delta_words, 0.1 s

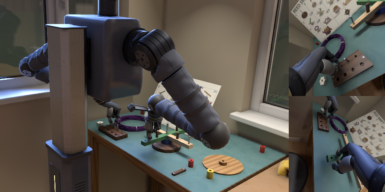R 43 574 1299, 0 100 0, -7 0 100, 10, tips 15 29 124, 15 65 126, 6 43 74, -10 40 66, -21 40 59. L -137 607 1545, 1 100 0, -80 0 -60, 0, tips 15 -36 125, 16 -55 126, 6 -44 67, -10 -40 60, -21 -40 54. Base. Camera 658, 1 28 96, 100 -4 0

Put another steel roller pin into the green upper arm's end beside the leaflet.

R open 1t500500500i500500500m500500499l499500500 L up 6t501495499i501506498m500500500r500500499l500499500 B500500500
